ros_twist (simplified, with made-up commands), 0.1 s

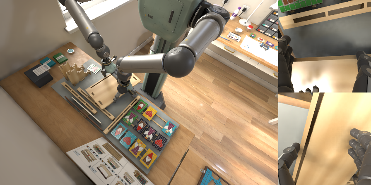R 382 -135 943, -6 16 -99, -27 95 17, 100, tips 0 -60 145, 23 58 147, 0 58 147, -23 58 147. L 431 20 931, -1 1 -100, 96 -29 -2, 126, tips 0 75 144, 23 -74 147, 0 -74 147, -23 -75 147. Base. Camera 776 296 1742, -45 -23 -86, -60 79 11

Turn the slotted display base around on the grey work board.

right_twist: {linear: {x: -0.021, y: 0.013, z: 0.002}, angular: {x: -0.02, y: 0.02, z: -0.65}}
right_gripper: {position: 0.086}
right_thumb: {thumb_x: 0.000, thumb_y: 0.000, thumb_z: 0.000}
right_index: {index_x: 0.000, index_y: 0.000, index_z: 0.000}
right_middle: {middle_x: 0.000, middle_y: 0.000, middle_z: 0.000}
right_ring: {ring_x: 0.000, ring_y: 0.000, ring_z: 0.000}
left_twist: {linear: {x: 0.063, y: -0.022, z: -0.001}, angular: {x: 0.01, y: 0.00, z: -0.63}}
left_gripper: {position: 0.126}
left_thumb: {thumb_x: 0.000, thumb_y: 0.000, thumb_z: 0.000}
left_index: {index_x: 0.000, index_y: 0.000, index_z: 0.000}
left_middle: {middle_x: 0.000, middle_y: 0.000, middle_z: 0.000}
left_ring: {ring_x: 0.000, ring_y: 0.000, ring_z: 0.000}
cmd_vel: {linear: {x: 0.000, y: 0.000}, angular: {z: 0.00}}
